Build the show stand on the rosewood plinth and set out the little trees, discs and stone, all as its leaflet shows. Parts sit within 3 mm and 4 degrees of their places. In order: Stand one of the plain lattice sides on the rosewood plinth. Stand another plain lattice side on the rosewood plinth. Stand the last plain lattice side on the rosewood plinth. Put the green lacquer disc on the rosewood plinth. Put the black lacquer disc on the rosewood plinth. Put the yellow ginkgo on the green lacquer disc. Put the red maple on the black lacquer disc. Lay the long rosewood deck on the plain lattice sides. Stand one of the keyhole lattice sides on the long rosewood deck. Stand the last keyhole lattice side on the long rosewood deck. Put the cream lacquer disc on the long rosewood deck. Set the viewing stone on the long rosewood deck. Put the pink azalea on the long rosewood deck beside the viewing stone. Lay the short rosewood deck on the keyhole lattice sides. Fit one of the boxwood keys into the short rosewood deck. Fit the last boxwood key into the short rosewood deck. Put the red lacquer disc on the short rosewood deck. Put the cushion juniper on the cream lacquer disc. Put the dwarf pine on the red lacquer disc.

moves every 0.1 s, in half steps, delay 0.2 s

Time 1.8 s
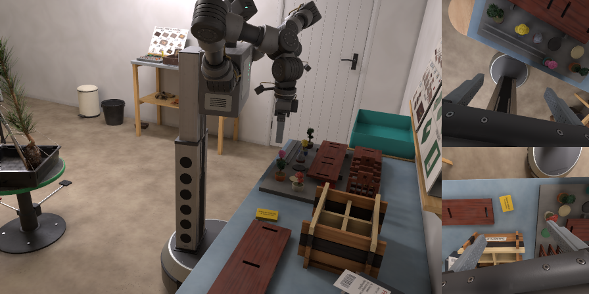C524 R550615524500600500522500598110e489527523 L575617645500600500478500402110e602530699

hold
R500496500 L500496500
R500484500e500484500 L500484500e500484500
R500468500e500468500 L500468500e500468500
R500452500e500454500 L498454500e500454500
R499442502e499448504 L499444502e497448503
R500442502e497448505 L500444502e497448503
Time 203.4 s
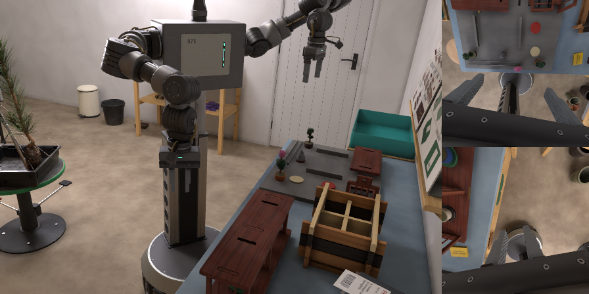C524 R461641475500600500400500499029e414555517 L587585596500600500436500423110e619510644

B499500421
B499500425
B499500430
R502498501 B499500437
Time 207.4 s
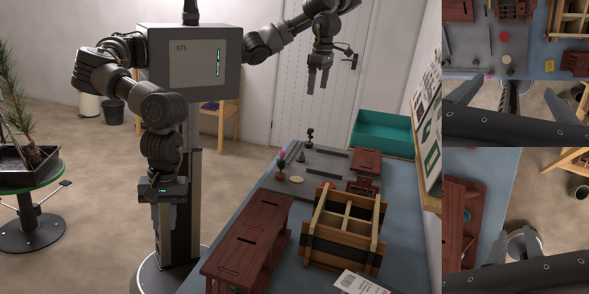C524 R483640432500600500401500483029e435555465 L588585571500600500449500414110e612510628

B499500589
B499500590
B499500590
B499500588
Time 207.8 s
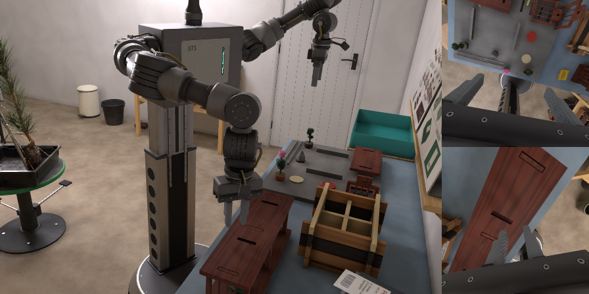C524 R521641440500600500407500462029e471555462 L593585599500600500469500405110e601510664

B500500584
B500500583
L498498499 B499500581
B499500576
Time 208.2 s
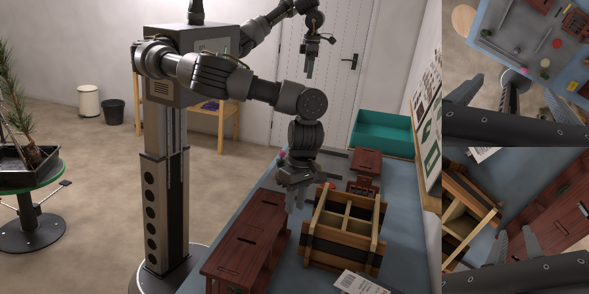C524 R560641459500600500420500440029e506555468 L590585631500600500493500400110e583510696

B499500571
R498498499 B499500568
L500500498 B499500562
B500500555
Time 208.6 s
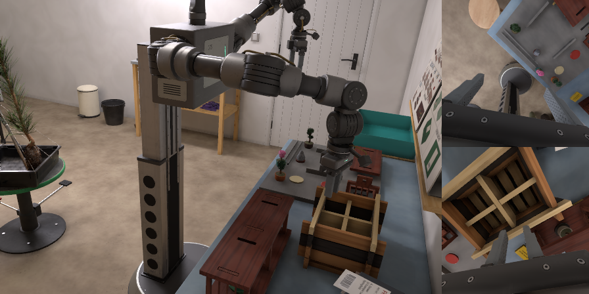C524 R589641483500600500434500425029e533555479 L581585657500600500515500401110e561510719

B500500550
R500500498 B500500544
R498500499 B500500537
L500500498 B500500530
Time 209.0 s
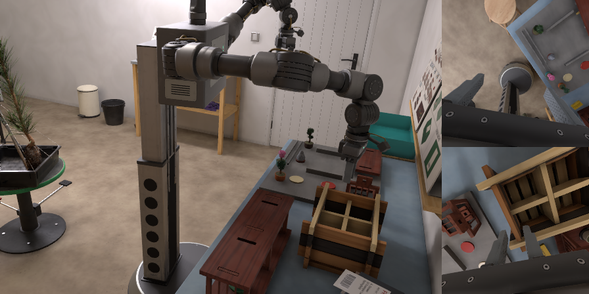C524 R608641505500600500448500414029e551555491 L571585676500600500532500405110e543510732

B499500523
R499500496 B499500516
L501498496 B500500508
R499500496
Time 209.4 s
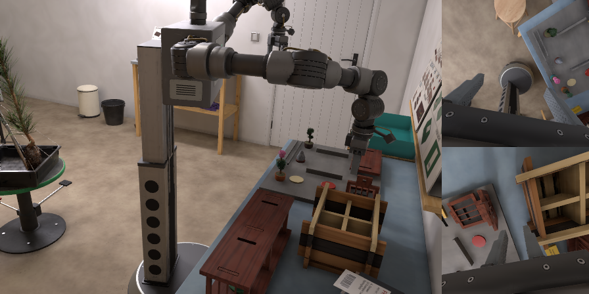C524 R614640515500600500454500411029e559555497 L566585683500600500538500408110e534510737

hold
hold
hold
hold
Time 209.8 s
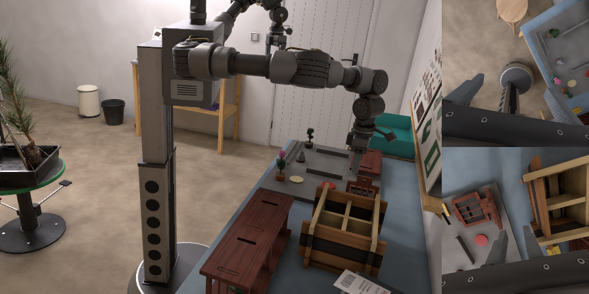C524 R614641516500600500455500411029e559555497 L565585684500600500539500408110e533510737

R498488500
R504478501e502476508
R523478511500498500500e512470532
R545488522502496500500e527478563
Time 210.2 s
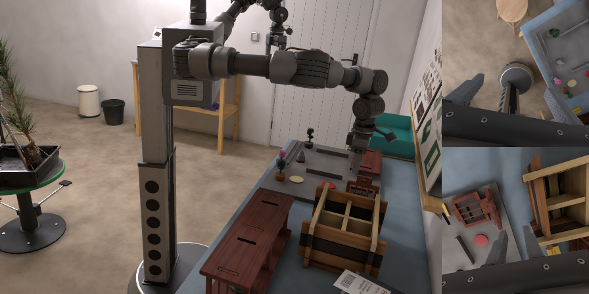C524 R614639516500600500455500411029e559553497 L565585684500600500539500408110e533510737

R557506529509494496500e525504558
R557520529518494491500
R541526523526496487500
R528514513526498487500
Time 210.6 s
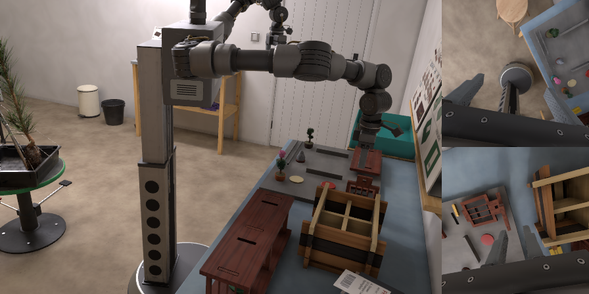C524 R623638520502600504457504410029e563553507 L565585684500600500539500408110e534510737

R511508503518500491500
hold
R500500502501500498500
hold
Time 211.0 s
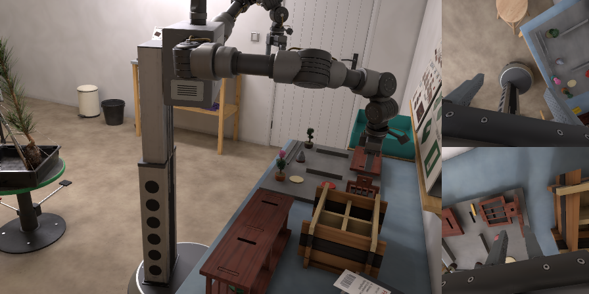C524 R627641522508598518459520411029e562556503 L565585683500600500539500408110e533510737

hold
R497508497
R494520491
R491534490
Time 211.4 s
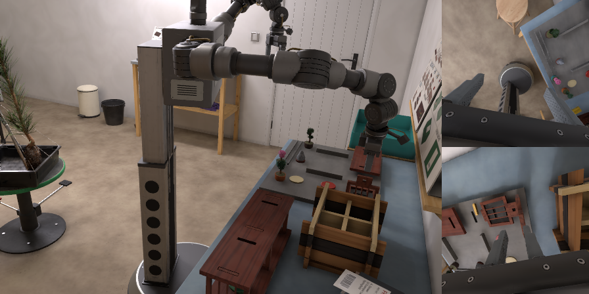C524 R628641523509598518460520411029e562556503 L565585684500600500539500408110e533510737

R494540491
R498540499
R501536504
R502534508
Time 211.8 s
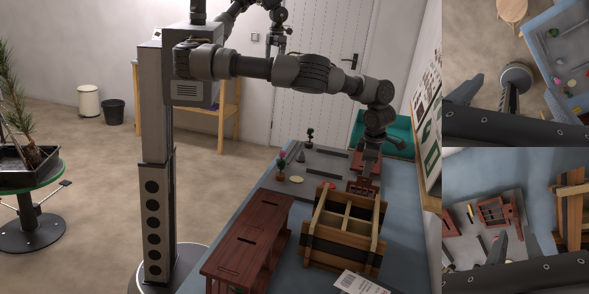C524 R626647521509598518460520411029e561561502 L565585683500600500539500408110e533510737

R503532505
R501534506
R503532505
R501528504
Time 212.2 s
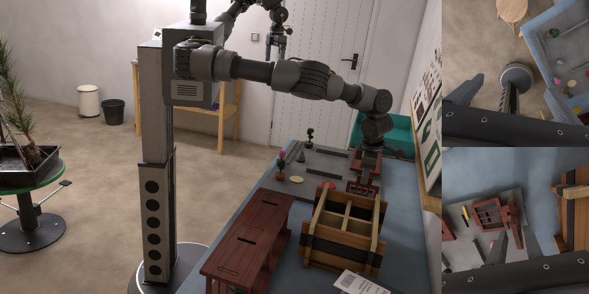C524 R627654522508598518460520411029e562565505 L565585684500600500539500408110e533510737

R503520503
R500510502
hold
hold
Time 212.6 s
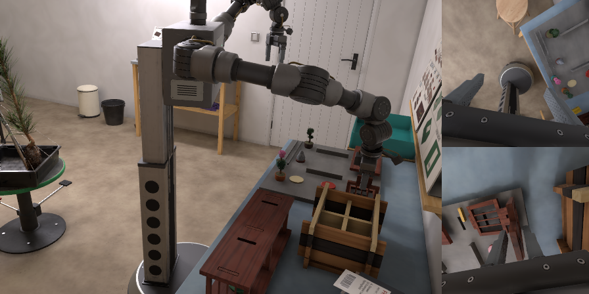C524 R627659523508598518460520411029e563568507 L565585684500600500539500408110e533510737

R500500498500500500471
hold
R500500500
hold
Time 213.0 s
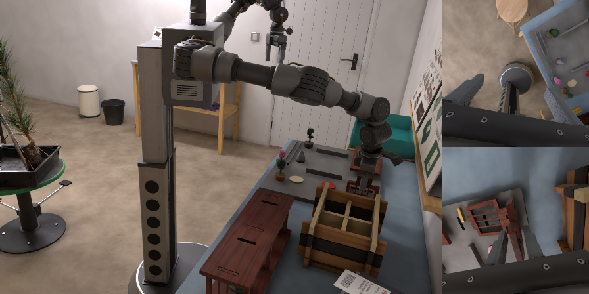C524 R627659523508598518460520411026e563568507 L565585684500600500539500408110e533510737

hold
hold
hold
hold
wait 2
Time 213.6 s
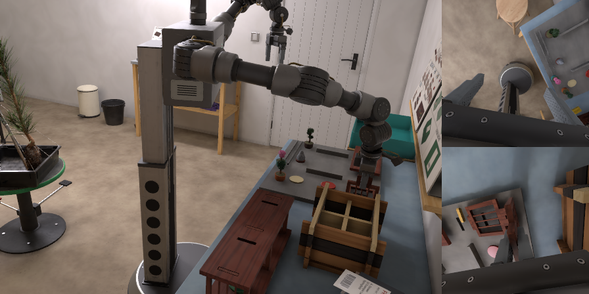C524 R627659523508598517459519411010e563568507 L565585684500600500539500408110e533510737

R500498502
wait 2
R500494502
R500490500
R500486500
R500486498
R497486495
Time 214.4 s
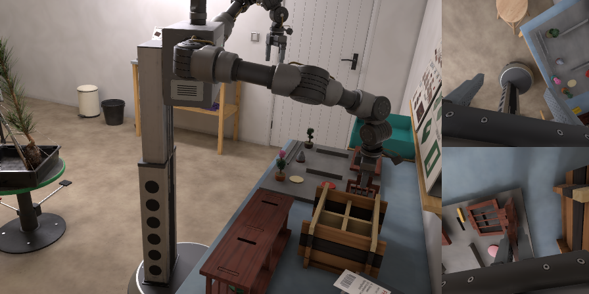C524 R627658523508598518459519411010e563567507 L565585684500600500539500408110e533510737

R496488491
R492490485
R492490484
R492478484
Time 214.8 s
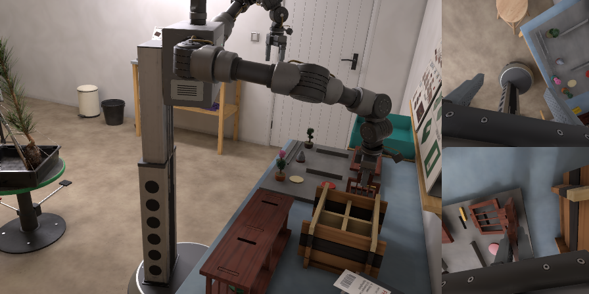C524 R626656521508598518460520411010e562566504 L565585684500600500539500408110e533510737

R495464487
R496462493
R497470495
R498484499
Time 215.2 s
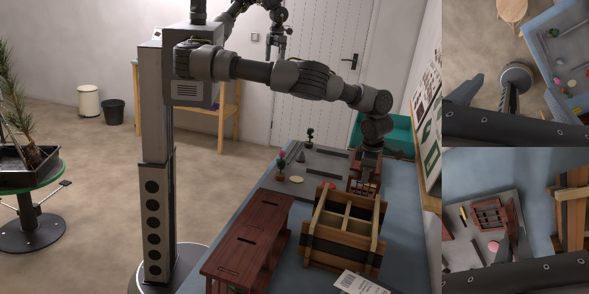C524 R625650519509598518460520411010e561562500 L565585684500600500539500408110e533510737

hold
hold
hold
hold
R498488499
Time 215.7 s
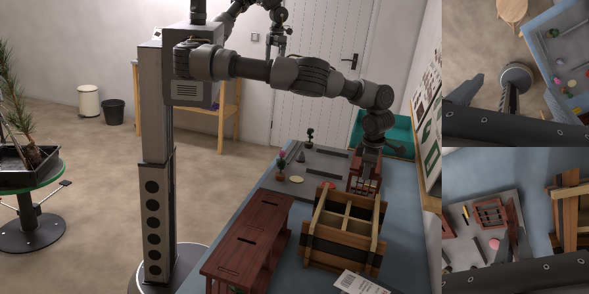C524 R625648519508598518460520411010e560560500 L565585684500600500539500408110e533510737

R498472499
R495444495
R489424490
R485402483497500503500
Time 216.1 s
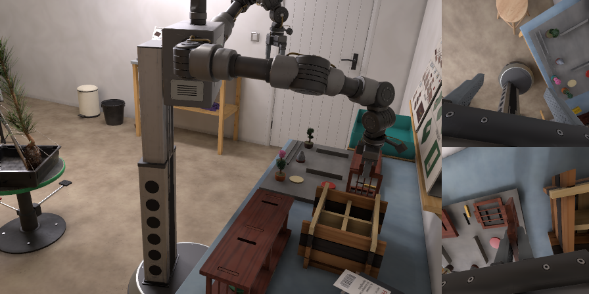C524 R625644519508598518460520411010e560557498 L565585684500600500539500408110e533510737

R480396480493498504500
R469398469491496504500
R454410456491496504500e466424465
R439436437491496506500e452430450
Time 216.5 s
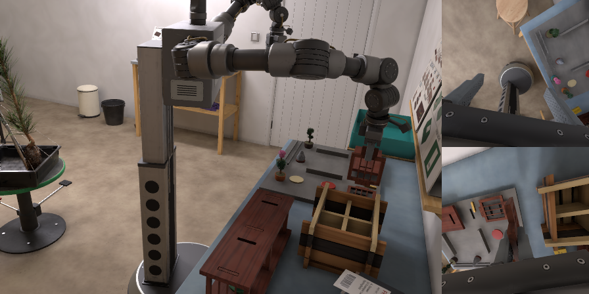C524 R620622513507599513461515409010e556544494 L565585684500600500539500408110e533510737

R427458424491494504500e443440440
R419480418493492504500e439462433
R418488416491492504500
R419494418491494506500
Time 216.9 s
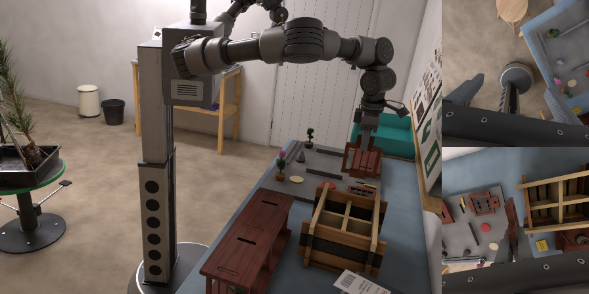C524 R608615501504600508464509407010e546533483 L565585684500600500539500408110e533510737

R419494418491494504500
R419496419491492504500
R419500418491492504500
R419502418495492503500
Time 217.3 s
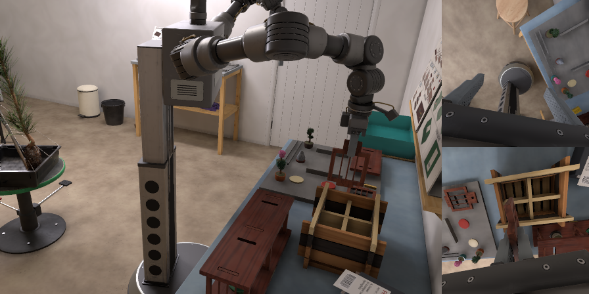C524 R592614485501600503468503405010e533531470 L565585684500600500539500408110e534510737

R419504418498494500500
R421504419500494500500
R420508421500494500500e420514452
R422508423498492500500e422512460
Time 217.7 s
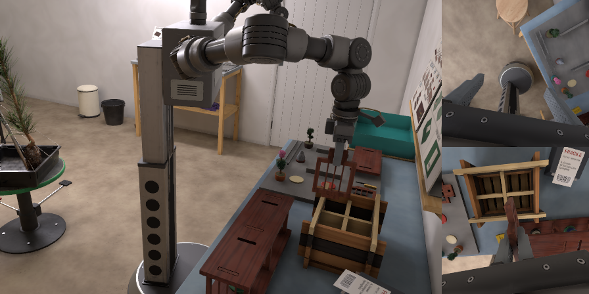C524 R577614469500600500472500404010e518532459 L565585684500600500539500408110e534510737

R428506428498494500500
R439504437500494500500
R450502451
R464502466500496502500
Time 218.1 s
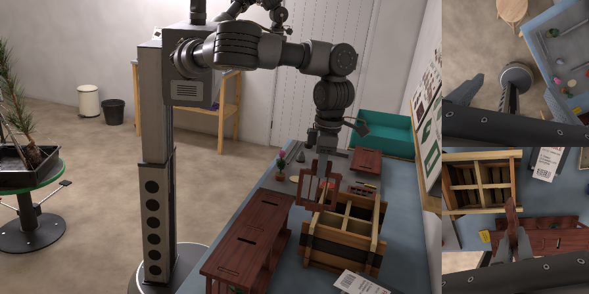C524 R562616454500600500477500403010e503536452 L565585684500600500539500408110e533510737

R478502479
R491500490
hold
hold
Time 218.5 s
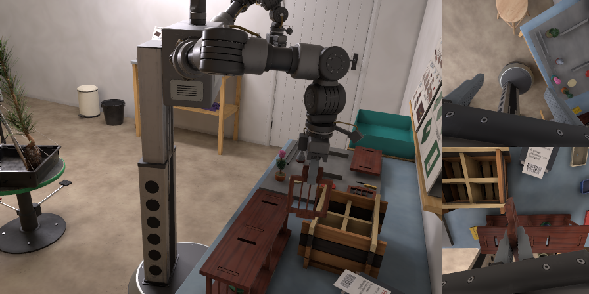C524 R557616449500600500479500402010e498538450 L565585683500600500539500408110e533510737

hold
hold
B500500496
B500500482
R498500499 B500500462
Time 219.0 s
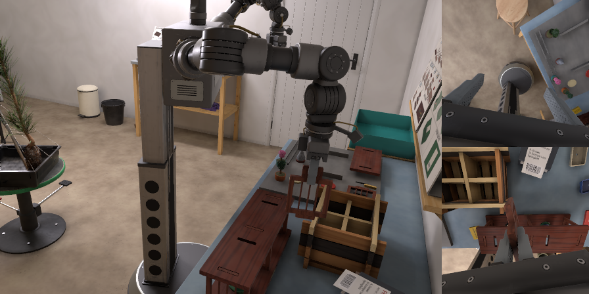C524 R557616449500600500478500402010e498538450 L565585683500600500539500408110e534510737

L501500496 B500500446
B500500441
R497502495 B500500444
B500500457
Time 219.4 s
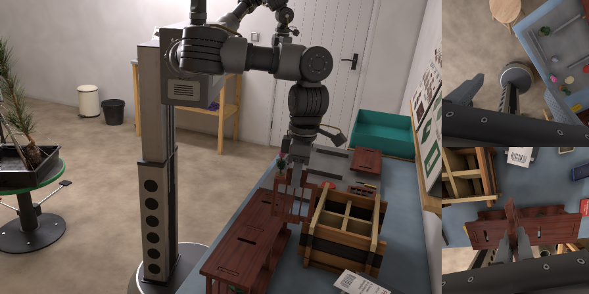C524 R539616440499600500468500405010e477538447 L574585672500600500528500404110e551510726

R501496504 B500500476
R504494507498500500500
R506496509 L501502510
R505498505
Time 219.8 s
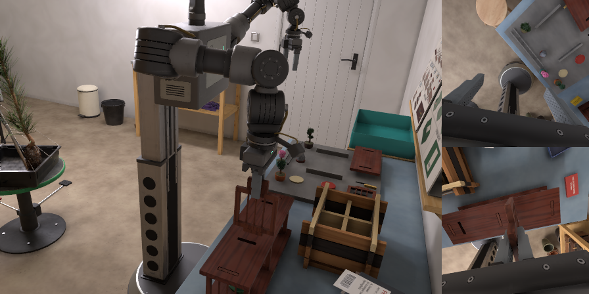C524 R520616432500600500458500409010e463538446 L580585659500600500518500402110e561510718

hold
L499498496
hold
hold
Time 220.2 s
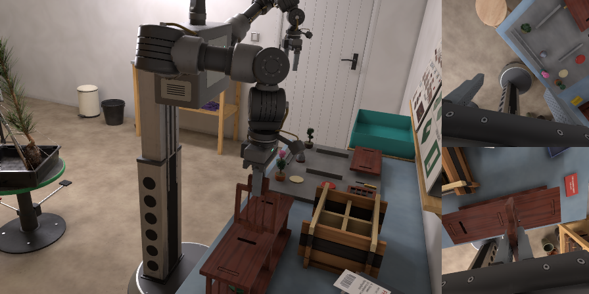C524 R521616433500600500458500409010e464538446 L580585660500600500518500402110e560510719

hold
R500500502
R495508503
R487520505
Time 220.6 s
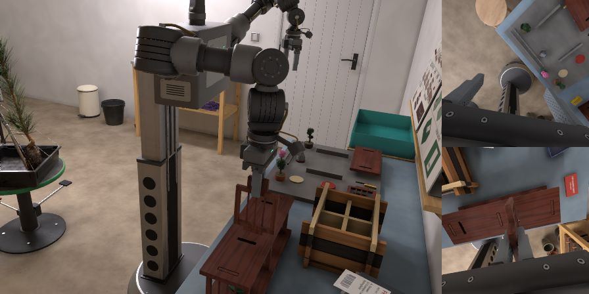C524 R521616433500600500458500409010e464538446 L580585660500600500518500402110e560510719

R481530507
R479536507500500498500
R485532506
R493524504
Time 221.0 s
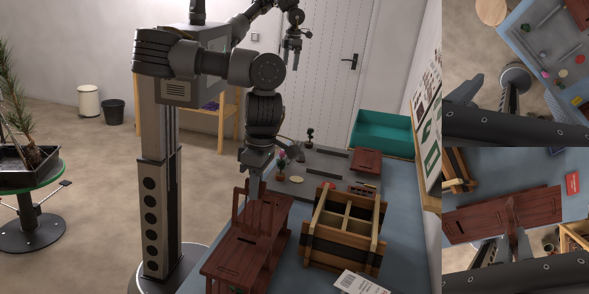C524 R519620434500600500458500409010e461541445 L580585660500600500518500402110e560510719

R500518500
R502516500
R500516500
R500514500
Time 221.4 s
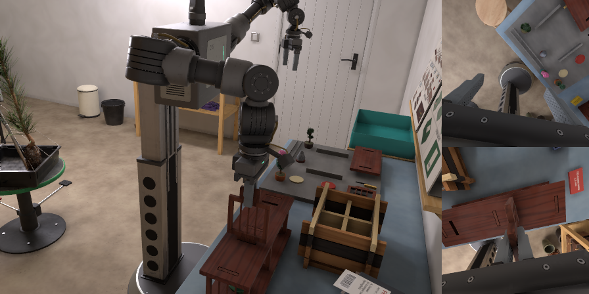C524 R518626434500600499458500409010e460543445 L580585660500600500518500402110e560510719

R500510502
R500504502
hold
hold
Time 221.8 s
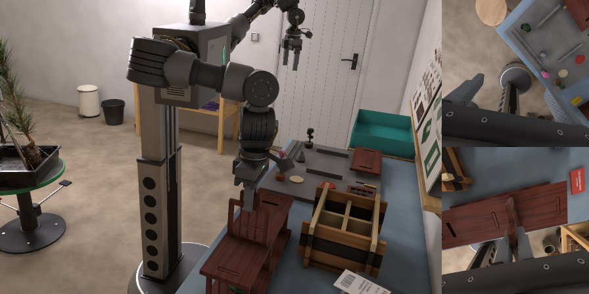C524 R518627434500600499458499409010e460544445 L580585660500600500518500402110e560510719

hold
R498504500502500500518
hold
hold
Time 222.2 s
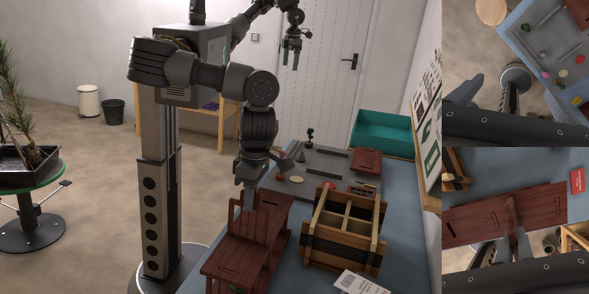C524 R518627434500600499458499409010e460544445 L580585660500600500518500402110e560510719

R500502500
hold
hold
hold
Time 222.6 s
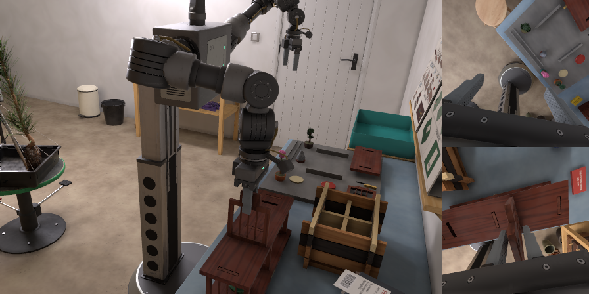C524 R518628434500600500458500409028e460544445 L580585660500600500518500402110e560510719

hold
hold
hold
R500500498
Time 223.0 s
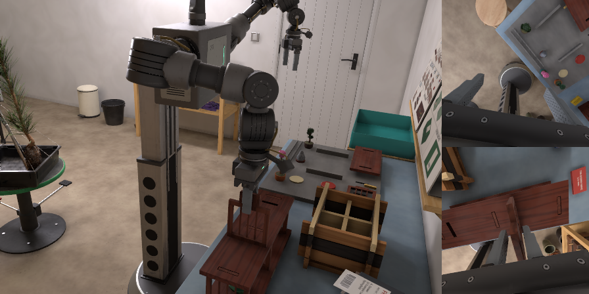C524 R518628435500600500458500409028e460544445 L580585660500600500518500402110e560510719

hold
hold
hold
hold
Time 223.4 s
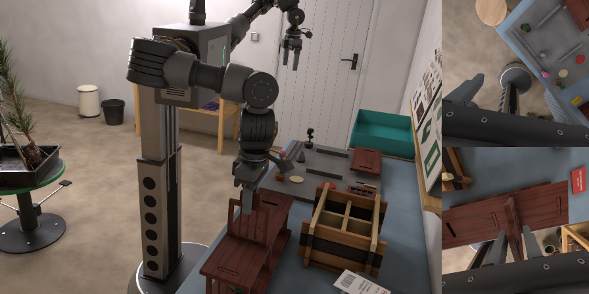C524 R518628434500600500458500409028e460544445 L580585660500600500518500402110e560510719

hold
R500490500
R500476500
R500454500
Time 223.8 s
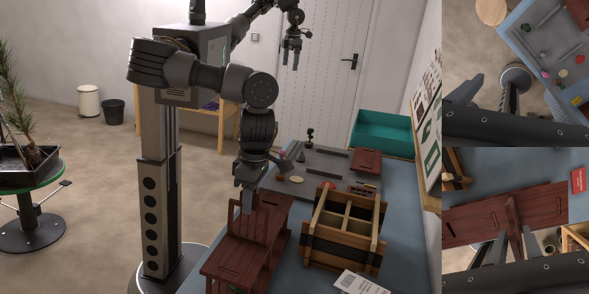C524 R518628434500600500458500409028e460544445 L580585660500600500518500402110e560510719

R502436501500498500538e501468506
R518422506500488500500e518446512
R534420512500476502500e536432518
R546438517499468502500e548440519
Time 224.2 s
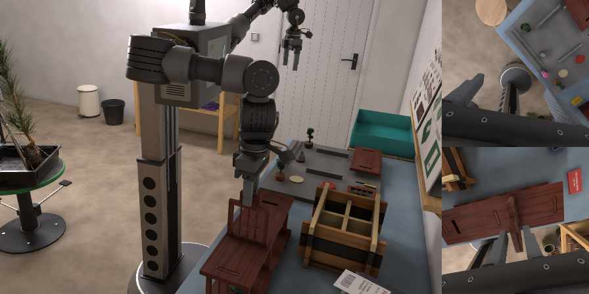C524 R519617434501600500460500408034e460538446 L580585660500600500518500402110e560510719

R553466520499466502500
R550506516500466500500
R545536513502468500500
R529552509502478500500
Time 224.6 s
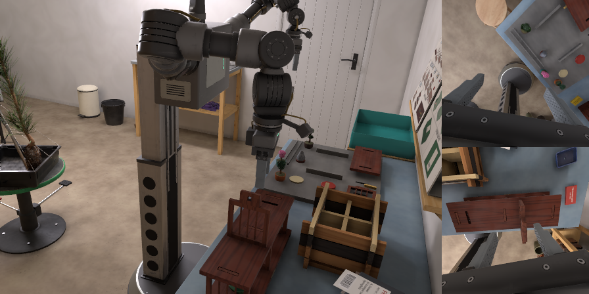C524 R527608438499600499479499402066e470529449 L580585660500600500518500402110e560510719

R518552506500486500500
R507540502
R502526501
R500512500500500498500
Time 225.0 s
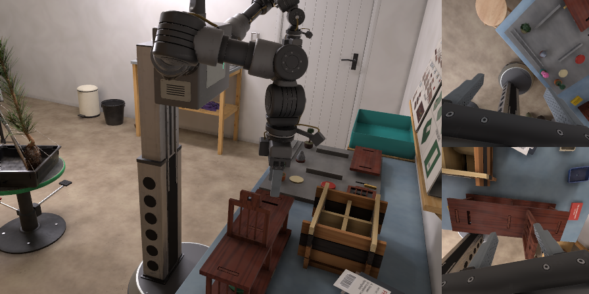C524 R532618439499600500493500400066e475533449 L580585660500600500518500402110e560510719

hold
hold
R500500500
hold
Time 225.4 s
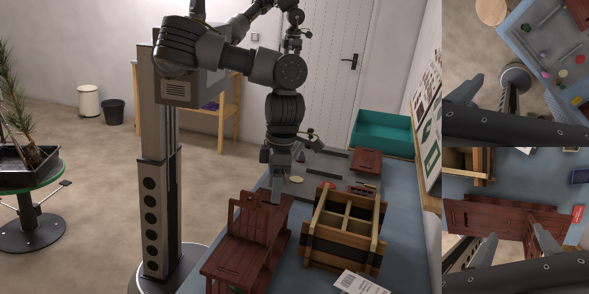C524 R533620439500600500493500400066e475534448 L580585660500600500518500402110e560510719

B500500503
B500500512
B500500526
R502498501 B501500541
